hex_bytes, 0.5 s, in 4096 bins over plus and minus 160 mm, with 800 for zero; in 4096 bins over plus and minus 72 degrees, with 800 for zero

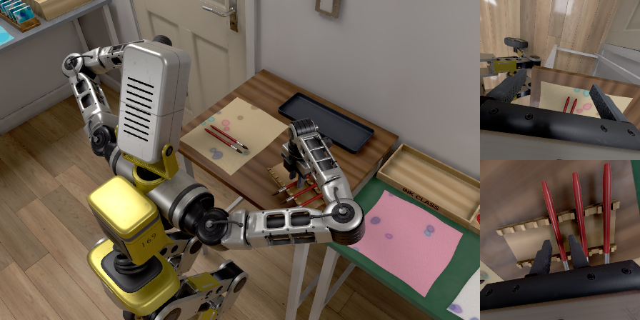R 142 970 771, 0 100 0, 52 0 -86, 30. L -263 892 1062, 0 100 0, 69 0 72, 110. Base. Camera 1004, -2 75 66, 100 3 0

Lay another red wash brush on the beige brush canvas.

80A7FD84B800800800BAD800800800800800800000800800800
